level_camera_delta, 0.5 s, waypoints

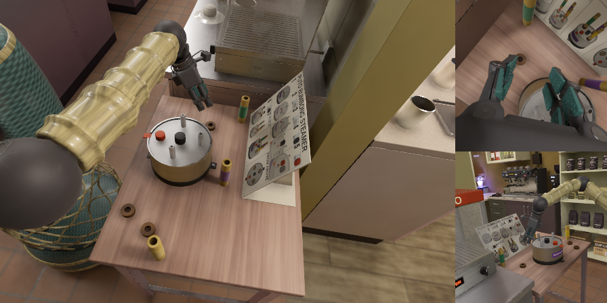R -32 568 653, 37 92 10, 27 0 -96, 56. Camera 756, 8 79 60, 100 -10 0

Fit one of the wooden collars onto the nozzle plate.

R544608547501478498500
